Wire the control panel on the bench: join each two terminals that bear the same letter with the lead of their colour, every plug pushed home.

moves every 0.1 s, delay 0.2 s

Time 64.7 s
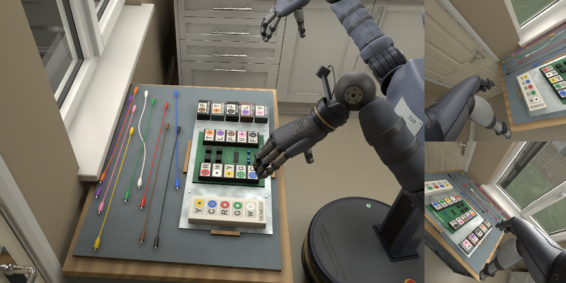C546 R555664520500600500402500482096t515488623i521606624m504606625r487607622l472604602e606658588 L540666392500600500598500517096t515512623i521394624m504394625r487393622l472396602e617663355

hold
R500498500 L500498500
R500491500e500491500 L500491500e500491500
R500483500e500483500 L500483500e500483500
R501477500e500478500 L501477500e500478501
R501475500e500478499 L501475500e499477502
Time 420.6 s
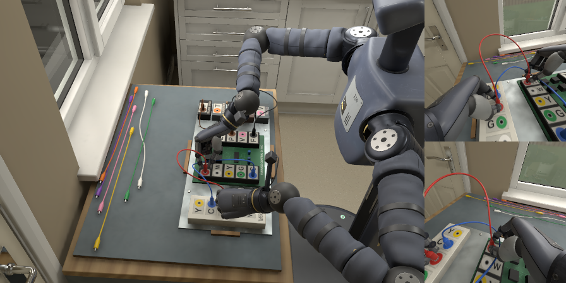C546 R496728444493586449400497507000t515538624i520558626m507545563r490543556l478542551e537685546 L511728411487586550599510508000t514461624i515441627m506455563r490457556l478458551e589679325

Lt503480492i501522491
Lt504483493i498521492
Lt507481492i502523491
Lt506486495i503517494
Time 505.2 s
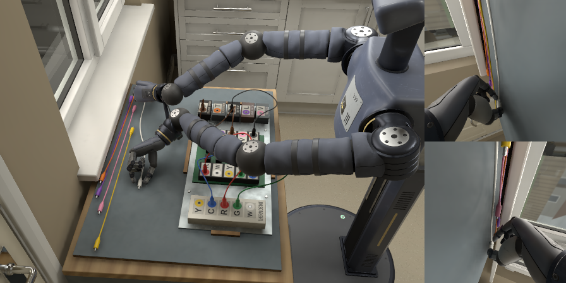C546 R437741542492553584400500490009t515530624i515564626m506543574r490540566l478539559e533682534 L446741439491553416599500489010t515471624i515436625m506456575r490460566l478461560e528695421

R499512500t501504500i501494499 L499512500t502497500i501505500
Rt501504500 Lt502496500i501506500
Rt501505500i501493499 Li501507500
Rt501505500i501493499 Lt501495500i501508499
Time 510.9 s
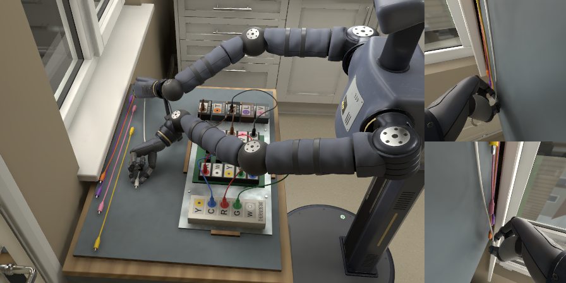C546 R438736543492553584400500490000t515537625i516559626m506545564r490543556l478541551e533679536 L445741439489552415599503489000t515458621i515434625m507457568r490459560l479460554e529696422

Lt501503502i501507499m500499498l500499498
Lt501503501m500499500r500499500l500499500
Lt502498499i502511497
L501510499t502495498i503515496m500499500r500499500
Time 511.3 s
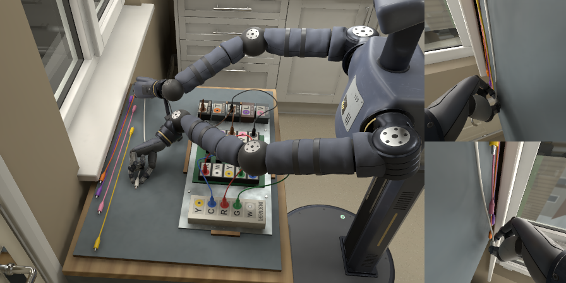C546 R438736543492553584400500490000t515537625i516559626m506545564r490543556l478541551e533680536 L445741439489552415599503489000t514459622i515434625m507456564r490458557l478459552e529696422

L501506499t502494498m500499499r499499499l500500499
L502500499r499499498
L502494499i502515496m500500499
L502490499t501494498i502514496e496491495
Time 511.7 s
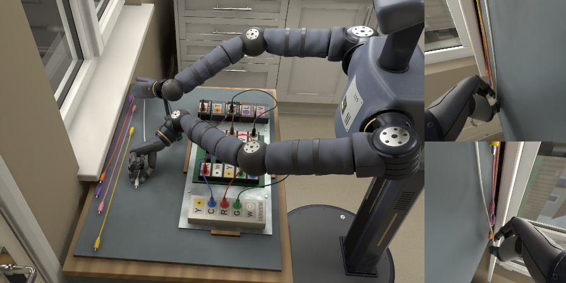C546 R437736543492553584400500490000t515537625i516559626m506545564r490543556l478541551e533680536 L445741439490553416599502489000t515458621i515435625m507455564r490458557l478459552e529696422

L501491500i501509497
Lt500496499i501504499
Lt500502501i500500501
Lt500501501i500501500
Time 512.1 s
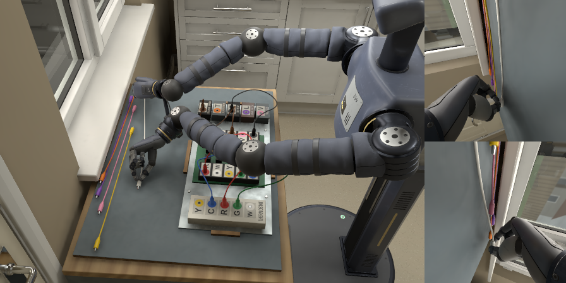C546 R437736543492553584400500490000t515537625i516559626m506545564r490543556l478541551e533679536 L446738439491553416599501489000t516456621i516444623m507455563r489457556l478459551e528693419

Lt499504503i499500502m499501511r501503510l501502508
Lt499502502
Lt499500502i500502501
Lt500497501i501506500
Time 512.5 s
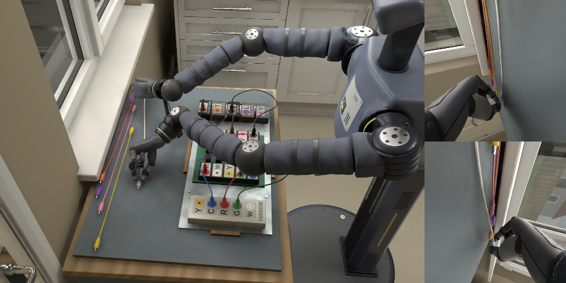C546 R437736543492553584400500490000t515537625i516559626m506545564r490543556l478541551e533679536 L446738439491553416599500489000t515460624i516443625m506457569r490460562l479460556e528693420

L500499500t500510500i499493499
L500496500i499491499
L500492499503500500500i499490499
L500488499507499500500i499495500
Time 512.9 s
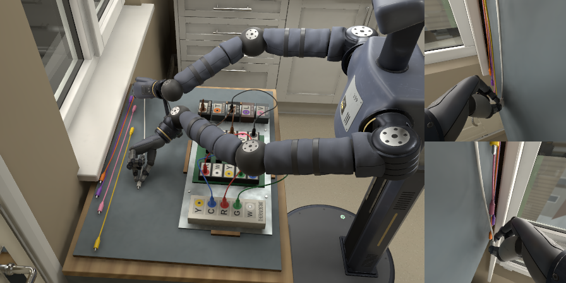C546 R437736543492553584400500490000t515537625i516559626m506545564r490543556l478541551e533679536 L446738439491553416599500489000t515464625i516443626m506456574r490460566l479461559e528693420

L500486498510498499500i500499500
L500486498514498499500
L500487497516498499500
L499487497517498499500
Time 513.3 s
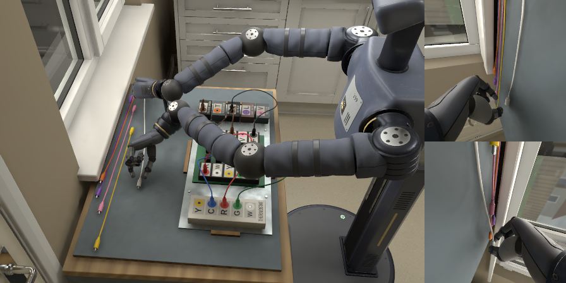C546 R437736542492553584400500490000t515537625i516559626m506545564r490543556l478541551e533679536 L446733439493563423600501491009t515470624i515436625m506456574r490460566l479461559e526691415

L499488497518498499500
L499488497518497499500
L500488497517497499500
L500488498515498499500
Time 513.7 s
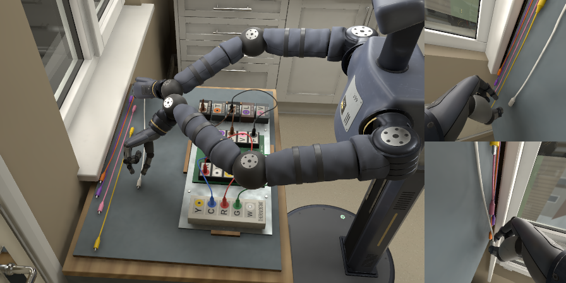C546 R437736542492553584400500490000t515537625i516559626m506545564r490543556l478541551e533679536 L446729439496581442600501494009t515470624i516437625m506456574r490460566l479461559e525689406

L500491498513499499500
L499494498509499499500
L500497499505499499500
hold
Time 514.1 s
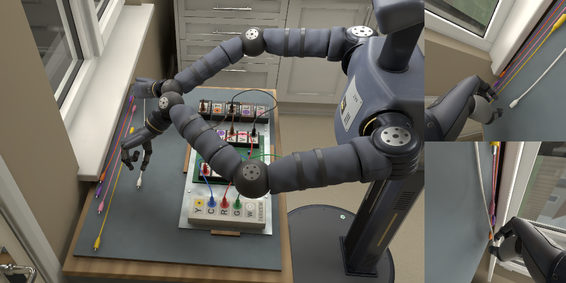C546 R437736542492553584400500490000t515537625i516559626m506545564r490543556l478541551e533679536 L445724439498592460600501497009t515470624i516437625m506456574r490460566l479461559e525689398

L500500500
hold
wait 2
L501503501495501501500
L501507502490501501500
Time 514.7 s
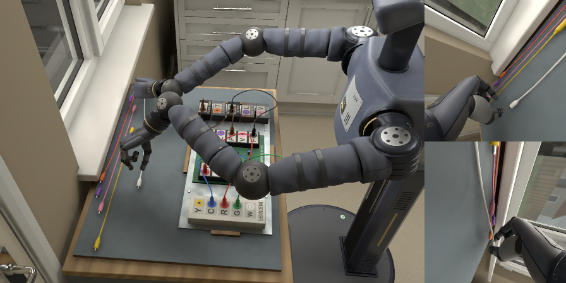C546 R437736542492553584400500490000t515537625i516559626m506545564r490543556l478541551e533679536 L445724438499593463600500498009t515470624i516437625m506456574r490460566l479461559e526689397

Rt501513496i502489497m500500499 L500510503486502501500
L500512503483502501500e499498518
L500514502481502501500
L500513502481503501500
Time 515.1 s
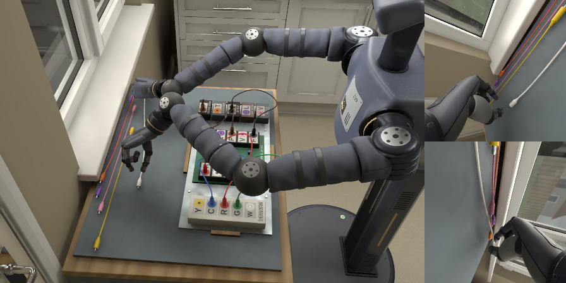C546 R437736542492553584400500490000t515538625i516559626m506545563r490543556l478541551e533679536 L445726439497587451600501496009t515470624i516437625m506456574r490460566l479461559e525689401

Ri501487496 L501514503482503501500
L501514503482502501500
L501515502483502501500
L500515502485502501500
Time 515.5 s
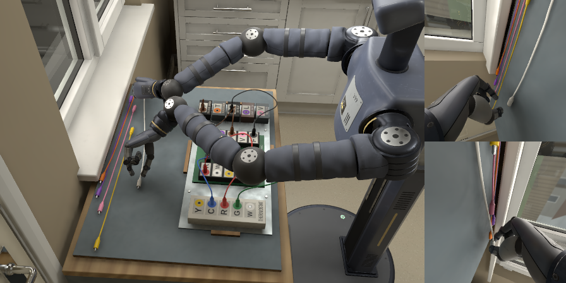C546 R437736543492553584400500490000t514538625i516560627m506545563r490543556l478541551e533679536 L445732439494570429600501492009t515470624i516437625m506456574r490460566l479461559e526690411

L500516501491501501500
L500515500
L501514499
L501512500500501500500
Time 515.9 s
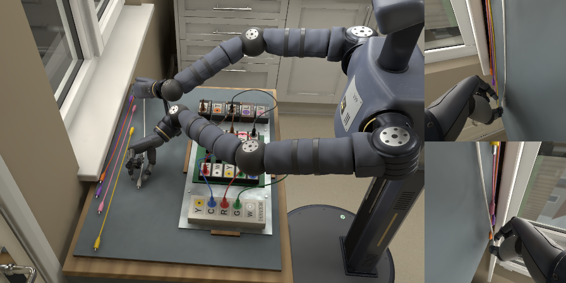C546 R437736543492553584400500490000t514538625i515560627m506545563r490543556l478541551e533679536 L445738439491553416599500490009t515470624i516437625m506456574r490460566l479461559e528693420

L500510500
L500512500t501496500i500502500
Lt501495500i500503500
hold
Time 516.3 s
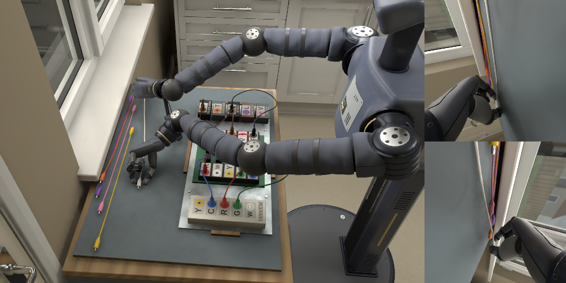C546 R438736543492553584400500490000t514538625i515560627m506545563r490543556l478541551e533679536 L445741439490552415599501489009t514470624i515437625m506456574r490460566l479461559e529696422

Lt502494500i501504500
Li501504500
Lt502494500i501505500
Lt502494500i501506500
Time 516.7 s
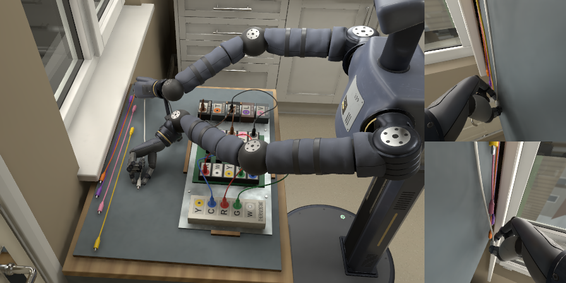C546 R438736542492553584400500490000t514538625i515560627m506545563r490543556l478541551e533680536 L445741439490552415599502489005t513466625i515438625m506456574r490460566l479461559e529696422

Lt501493500i501507500
Lt502496499i501505499
Lt502491496i502510496m500500499r500499499l500500499
Lt503486494i503515494m500500497r500500497l500500497
